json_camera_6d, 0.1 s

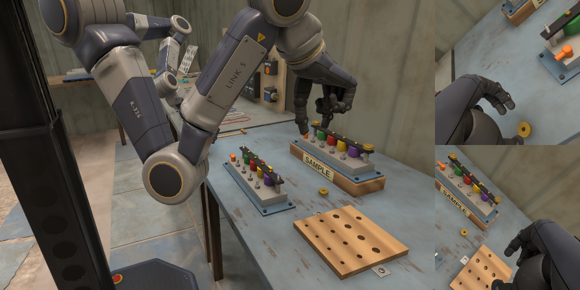R 181 -38 483, 5 91 41, 88 -24 42, 23, tips 15 21 124, 15 73 125, 7 44 74, -10 40 66, -21 39 59. L -44 -16 934, 6 91 41, -96 17 -24, 38, tips 15 -20 125, 24 -72 125, 6 -73 125, -10 -40 66, -21 -39 60. Base. Camera 425, -5 -91 -41
{"right": {"position": [0.181, -0.038, 0.483], "rotation": [-0.481, -0.336, 0.810, 0.875, -0.240, 0.420], "gripper": 0.023, "thumb": [0.015, 0.021, 0.124], "index": [0.015, 0.073, 0.125], "middle": [0.007, 0.044, 0.074], "ring": [-0.010, 0.040, 0.066], "little": [-0.021, 0.039, 0.059]}, "left": {"position": [-0.044, -0.016, 0.934], "rotation": [0.290, 0.374, -0.881, -0.955, 0.167, -0.244], "gripper": 0.038, "thumb": [0.015, -0.020, 0.125], "index": [0.024, -0.072, 0.125], "middle": [0.006, -0.073, 0.125], "ring": [-0.010, -0.040, 0.066], "little": [-0.021, -0.039, 0.060]}, "base": [0.000, 0.000, 0.000]}

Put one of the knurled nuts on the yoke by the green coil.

{"right": {"position": [0.181, -0.038, 0.483], "rotation": [-0.481, -0.337, 0.809, 0.875, -0.240, 0.420], "gripper": 0.022, "thumb": [0.015, 0.021, 0.124], "index": [0.015, 0.073, 0.125], "middle": [0.007, 0.044, 0.073], "ring": [-0.010, 0.040, 0.066], "little": [-0.021, 0.039, 0.059]}, "left": {"position": [-0.046, -0.012, 0.939], "rotation": [0.291, 0.377, -0.879, -0.955, 0.167, -0.245], "gripper": 0.032, "thumb": [0.015, -0.022, 0.124], "index": [0.024, -0.071, 0.125], "middle": [0.006, -0.071, 0.125], "ring": [-0.011, -0.040, 0.066], "little": [-0.021, -0.039, 0.060]}, "base": [0.000, 0.000, 0.000]}
